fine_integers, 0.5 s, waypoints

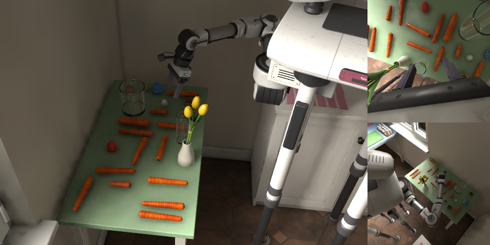R 623 -4 250, 17 24 -96, 78 -63 -2, 67. Base. Camera 60 1077 1161, 32 -68 -67, -89 -45 3
62305,-358,25006,-26841,-12789,-3946,6717,0,0,0

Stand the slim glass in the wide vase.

62313,-361,24976,-26838,-12805,-3950,8477,-1,0,0
